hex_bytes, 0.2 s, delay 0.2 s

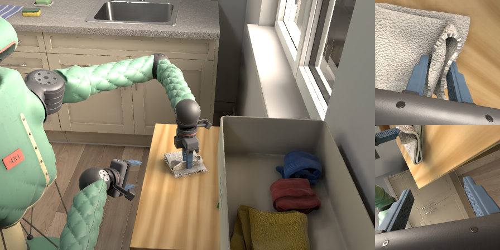R -158 872 980, 43 51 75, -25 86 -44, 74. L 23 898 1081, 3 100 -7, 34 -7 -94, 27. Camera 933, 1 56 83, 100 -3 0

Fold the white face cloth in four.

8008008008008008005467FE8517AB800800800945
